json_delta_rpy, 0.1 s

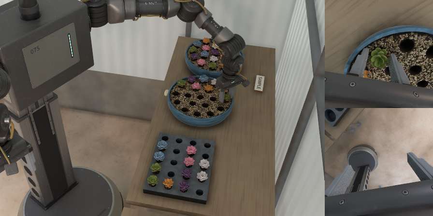R 481 -411 485, 0 0 -100, 0 -100 0, 110. L 503 602 82, 0 0 -100, -30 -96 0, 41. Base. Camera 1128 -640 1289, -45 57 -69, 77 64 2

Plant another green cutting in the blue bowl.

{"left": {"grip": 0.41}}
